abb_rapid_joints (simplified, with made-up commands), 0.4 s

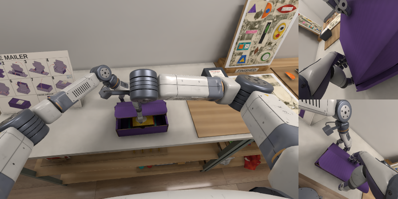R joints 67 21 -77 120 45 -104 87, 437 -1 1039, -16 0 -99, 99 1 -16, 85, tips 15 -3 125, 21 96 125, 4 96 125, -12 97 122, -28 97 106. L joints 56 22 -66 66 89 -65 -60, 589 51 898, 0 1 -100, -1 100 1, 40, tips 15 -19 125, 21 -74 126, 4 -74 125, -12 -75 122, -27 -77 109. Torso joints 798. Base. Head -6 52. Camera 125 -7 1502, 61 -6 -79, -10 -100 0
T_ROB_R: MoveAbsJ [67.3,21.2,-77.3,120.3,44.6,-104.0,87.2], v10, fine, tool0;
T_ROB_R: g_MoveTo 84.5;
T_ROB_R: Set_thumb [15.1,-3.1,124.5];
T_ROB_R: Set_index [20.7,96.4,125.4];
T_ROB_R: Set_middle [4.1,96.4,124.7];
T_ROB_R: Set_ring [-12.3,96.5,121.8];
T_ROB_R: Set_little [-28.1,96.9,106.2];
T_ROB_L: MoveAbsJ [56.4,22.4,-65.7,66.0,89.1,-64.8,-59.5], v10, fine, tool0;
T_ROB_L: g_MoveTo 40.4;
T_ROB_L: Set_thumb [15.3,-18.8,124.5];
T_ROB_L: Set_index [21.1,-74.2,125.8];
T_ROB_L: Set_middle [4.1,-74.1,124.9];
T_ROB_L: Set_ring [-12.3,-74.6,121.7];
T_ROB_L: Set_little [-27.3,-77.0,109.2];
Set_torso [797.6];
Set_base [0.0,0.0,0.0];
Set_head [-5.7,51.9];

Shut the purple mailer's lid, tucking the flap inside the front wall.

T_ROB_R: MoveAbsJ [69.9,21.4,-77.4,114.8,53.3,-101.0,84.8], v60, fine, tool0;
T_ROB_R: g_MoveTo 84.1;
T_ROB_R: Set_thumb [15.2,-3.0,124.6];
T_ROB_R: Set_index [20.7,95.9,125.5];
T_ROB_R: Set_middle [4.1,96.5,125.7];
T_ROB_R: Set_ring [-12.3,96.7,121.8];
T_ROB_R: Set_little [-28.0,97.2,106.4];
T_ROB_L: MoveAbsJ [56.4,22.4,-65.7,66.1,89.1,-64.8,-59.4], v10, fine, tool0;
T_ROB_L: g_MoveTo 40.3;
T_ROB_L: Set_thumb [15.6,-18.1,124.0];
T_ROB_L: Set_index [21.1,-74.2,125.6];
T_ROB_L: Set_middle [4.1,-74.0,124.9];
T_ROB_L: Set_ring [-12.3,-74.3,121.8];
T_ROB_L: Set_little [-27.3,-77.1,109.2];
